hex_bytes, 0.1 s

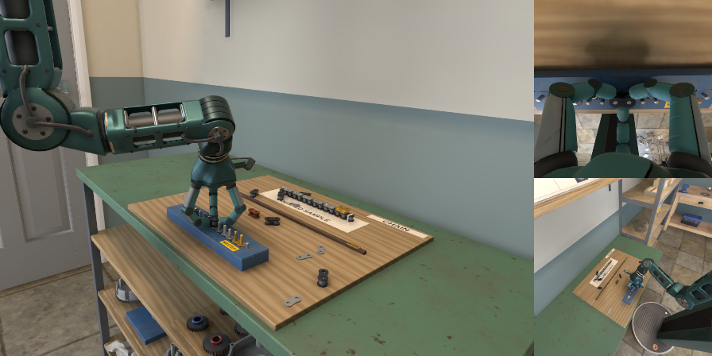R -102 324 707, 0 100 0, 16 0 -99, 23, tips 0 -20 136, 17 10 136, -17 10 137. Base. Camera 368, 1 30 96, 100 -3 0

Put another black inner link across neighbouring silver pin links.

80380180C800800800F2B800800800800800800800800800800800800
